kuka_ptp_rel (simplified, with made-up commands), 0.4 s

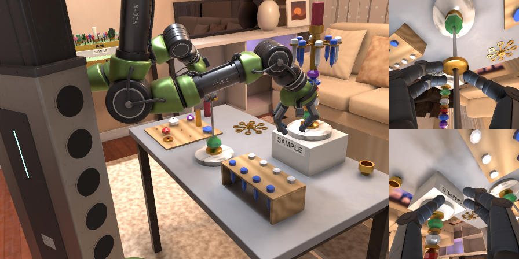R joints 49 -20 126 5 -62 -158, 338 -439 179, 31 14 -94, -42 91 0, 31, tips 0 -24 146, 12 24 147, -12 24 147. L joints -58 3 109 -40 -84 -94, 400 -154 218, 22 -34 -91, 90 43 5, 26, tips 0 23 130, 12 -24 131, -12 -17 128. Torso joints 678. Base. Camera -498 -659 538, 77 51 -39, 52 -85 -7

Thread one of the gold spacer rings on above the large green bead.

R: GRIP(31.4)
L: PTP_REL {A1 -0.12, A2 -1.24, A3 -7.42, A4 -1.20, A5 6.48, A6 5.87}
L: GRIP(11.5)
